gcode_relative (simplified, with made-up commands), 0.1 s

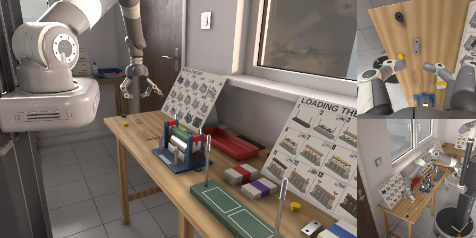R 317 586 138, -1 -2 -100, 100 9 -1, 39, tips 0 -36 161, 30 120 161, 0 26 159, -30 123 158. Base. Camera 236 -723 463, 21 92 -32, 98 -22 2

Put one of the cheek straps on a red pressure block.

G91 G1 X-0.2 Y0.6 Z-20.1 A0.0 B0.0 C0.0 S34.8
